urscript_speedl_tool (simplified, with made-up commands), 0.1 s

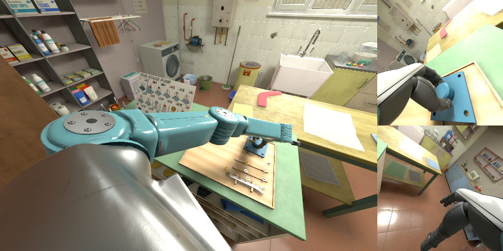R 536 317 -240, 0 100 0, 92 0 39, 96, tips 15 -12 123, 21 106 124, 4 106 125. L 377 553 423, 0 100 0, -11 0 -99, 36, tips 15 -20 125, 23 -72 125, 6 -72 125. Base. Head 53 45. Camera 1459, 0 70 71, 100 0 0

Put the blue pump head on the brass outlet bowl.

right: speedl(in_tool([0.000, 0.000, 0.000, 0.00, 0.00, 0.00]), a=5)
right: rq_move(0)
right: set_thumb([0.000, 0.000, 0.000])
right: set_index([0.000, 0.000, 0.000])
right: set_middle([0.000, 0.000, 0.000])
left: speedl(in_tool([0.000, 0.000, 0.003, 0.00, 0.00, 0.00]), a=5)
left: rq_move(198)
left: set_thumb([0.003, -0.021, -0.010])
left: set_index([0.000, 0.000, 0.000])
left: set_middle([0.000, 0.010, -0.005])
set_base([0.000, 0.000, 0.00])
set_head([0.00, 0.00])
